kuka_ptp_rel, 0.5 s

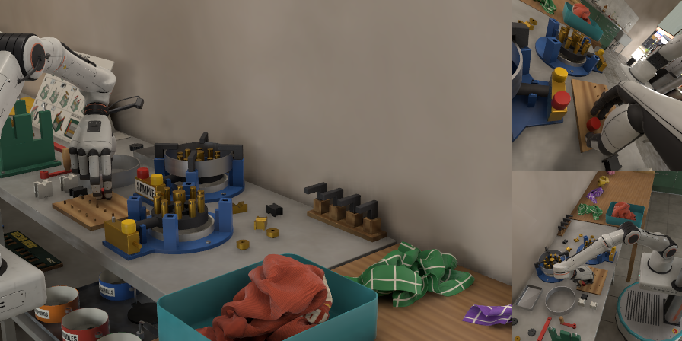R joints -34 49 66 -57 129 119, 550 257 834, -2 -4 -100, -65 -76 4, 43, tips 22 35 176, 34 99 178, 9 99 178, -14 57 94, -30 55 84. Torso joints 437. Base. Camera -455 -1437 1513, 64 70 -31, 74 -68 -1

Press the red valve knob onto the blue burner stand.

GRIP(9.9)
SET_thumb({thumb_x 0.1, thumb_y 9.0, thumb_z -0.1})
SET_index({index_x -0.4, index_y -12.2, index_z 0.2})
SET_middle({middle_x 0.0, middle_y -10.8, middle_z 0.0})
